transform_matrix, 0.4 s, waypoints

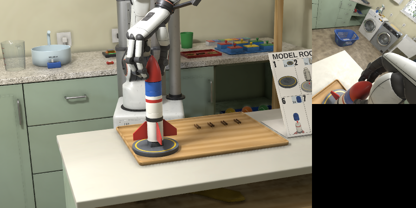R 653 70 261, 4 4 -100, 57 -82 -1, 40, tips 22 33 177, 34 96 178, 8 94 178, -14 61 79, -31 59 72. Base. Camera 2207 110 602, -96 -2 -28, -1 100 -3
matrix: 0.820 0.571 0.036 0.653 0.570 -0.821 0.043 0.070 0.054 -0.014 -0.998 0.261; gripper: 0.040; thumb: 0.022 0.033 0.177; index: 0.034 0.096 0.178; middle: 0.008 0.094 0.178; ring: -0.014 0.061 0.079; little: -0.031 0.059 0.072
base: 0.000 0.000 0.000

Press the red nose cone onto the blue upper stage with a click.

matrix: 0.820 0.571 0.036 0.652 0.570 -0.821 0.043 0.070 0.054 -0.014 -0.998 0.249; gripper: 0.026; thumb: 0.025 0.072 0.164; index: 0.031 0.077 0.172; middle: 0.008 0.076 0.171; ring: -0.015 0.061 0.079
